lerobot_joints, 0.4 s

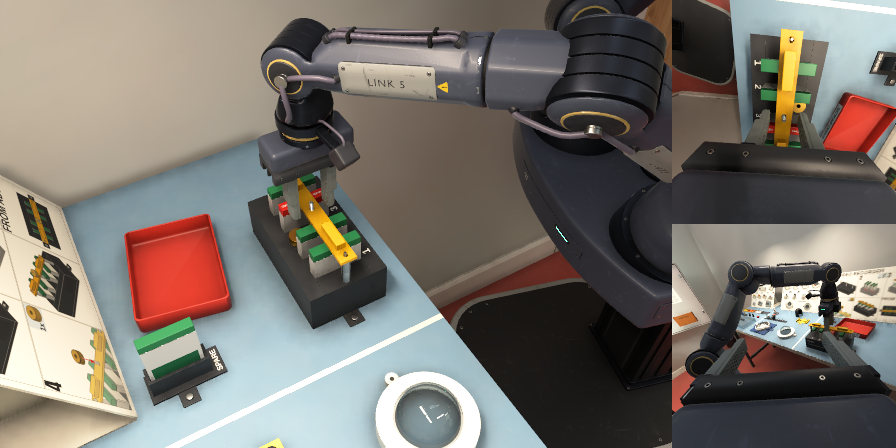R joints 18 -50 -10 139 57 79 91, 223 -141 1185, 55 82 -15, 81 -57 -13, 110. L joints -12 51 20 62 -34 81 -39, 568 41 977, 1 0 -100, 96 27 1, 40. Torso joints 479. Camera 653 658 1603, -13 -67 -73, -97 22 -3
{"right_j1.pos": 18.4, "right_j2.pos": -49.7, "right_j3.pos": -10.0, "right_j4.pos": 139.1, "right_j5.pos": 56.7, "right_j6.pos": 78.7, "right_j7.pos": 91.2, "right_grip.pos": 100, "left_j1.pos": -12.5, "left_j2.pos": 50.8, "left_j3.pos": 20.1, "left_j4.pos": 62.1, "left_j5.pos": -34.0, "left_j6.pos": 80.6, "left_j7.pos": -38.7, "left_grip.pos": 36, "t1.pos": 479.4}

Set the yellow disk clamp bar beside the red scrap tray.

{"right_j1.pos": 18.4, "right_j2.pos": -49.7, "right_j3.pos": -10.0, "right_j4.pos": 139.1, "right_j5.pos": 56.7, "right_j6.pos": 78.7, "right_j7.pos": 91.2, "right_grip.pos": 100, "left_j1.pos": -12.3, "left_j2.pos": 50.8, "left_j3.pos": 20.0, "left_j4.pos": 62.6, "left_j5.pos": -34.1, "left_j6.pos": 80.0, "left_j7.pos": -38.5, "left_grip.pos": 36, "t1.pos": 479.4}
